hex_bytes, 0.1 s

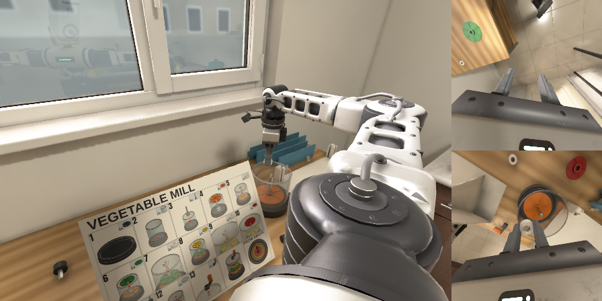R 140 364 590, 0 100 0, 23 0 97, 25. L -392 237 -166, 0 100 0, 4 0 -100, 49. Base. Head -62 29. Camera 1376, 0 49 87, 100 0 0

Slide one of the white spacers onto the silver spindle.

772871876800800800FD38008008008008008008E1800800800800800
